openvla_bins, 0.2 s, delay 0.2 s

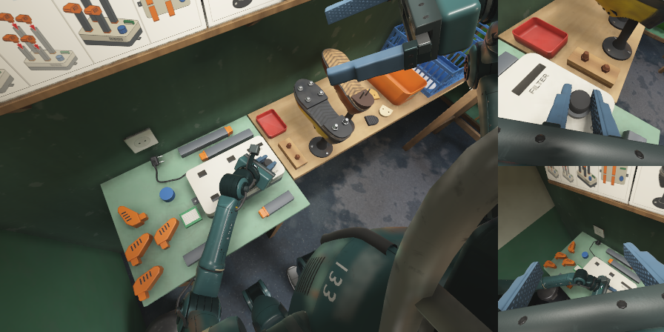R 111 -158 301, -86 13 49, 13 -88 46, 110. L 64 -14 784, 50 -32 81, 78 57 -25, 26. Base. Camera 797, 2 -43 -90

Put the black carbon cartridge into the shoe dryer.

128 128 128 128 128 128 255 128 128 128 128 128 128 31 128 128 128
